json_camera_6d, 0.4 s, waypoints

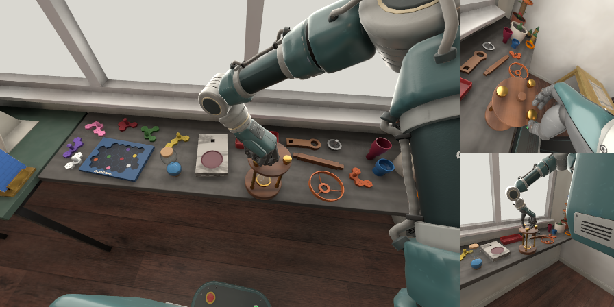R 80 10 565, 0 59 81, 94 28 -21, 31, tips 15 24 124, 24 70 125, 6 70 125, -10 41 66, -21 39 59. Base. Camera 669, 0 -60 -80
{"arm": {"position": [0.080, 0.010, 0.565], "rotation": [0.351, -0.754, 0.555, 0.937, 0.283, -0.206], "gripper": 0.031, "thumb": [0.015, 0.024, 0.124], "index": [0.024, 0.070, 0.125], "middle": [0.006, 0.070, 0.125], "ring": [-0.010, 0.041, 0.066], "little": [-0.021, 0.039, 0.059]}, "base": [0.000, 0.000, 0.000]}

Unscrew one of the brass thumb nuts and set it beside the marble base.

{"arm": {"position": [0.080, 0.019, 0.575], "rotation": [0.350, -0.754, 0.556, 0.937, 0.283, -0.206], "gripper": 0.031, "thumb": [0.015, 0.023, 0.124], "index": [0.024, 0.069, 0.125], "middle": [0.006, 0.069, 0.125], "ring": [-0.010, 0.041, 0.066], "little": [-0.021, 0.039, 0.060]}, "base": [0.000, 0.000, 0.000]}
